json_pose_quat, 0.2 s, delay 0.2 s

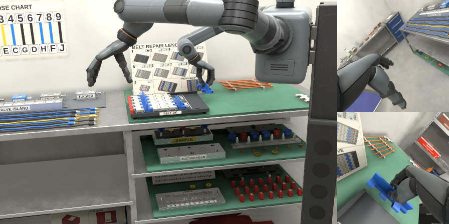R 450 -378 103, 0 -1 -100, -78 -62 1, 1, tips 17 38 123, 24 56 124, 6 54 124, -13 51 121. L 542 403 302, 0 0 -100, -92 -39 0, 96, tips 17 13 122, 29 -106 123, 6 -107 125, -18 -107 121. Base. Camera -86 1515 598, 35 -89 -31, -93 -35 -3
{"right": {"position": [0.450, -0.378, 0.103], "rotation": [0.005, 0.900, -0.435, 0.003], "gripper": 0.001, "thumb": [0.017, 0.038, 0.123], "index": [0.024, 0.056, 0.124], "middle": [0.006, 0.054, 0.124], "ring": [-0.013, 0.051, 0.121]}, "left": {"position": [0.542, 0.403, 0.302], "rotation": [0.001, -0.833, 0.553, -0.001], "gripper": 0.096, "thumb": [0.017, 0.013, 0.122], "index": [0.029, -0.106, 0.123], "middle": [0.006, -0.107, 0.125], "ring": [-0.018, -0.107, 0.121]}, "base": [0.000, 0.000, 0.000]}

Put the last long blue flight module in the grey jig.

{"right": {"position": [0.518, -0.318, 0.099], "rotation": [0.002, 0.902, -0.432, 0.006], "gripper": 0.000, "thumb": [0.019, 0.053, 0.117], "index": [0.023, 0.047, 0.120], "middle": [0.006, 0.048, 0.122], "ring": [-0.013, 0.049, 0.120]}, "left": {"position": [0.542, 0.404, 0.303], "rotation": [0.000, -0.833, 0.553, -0.001]}}
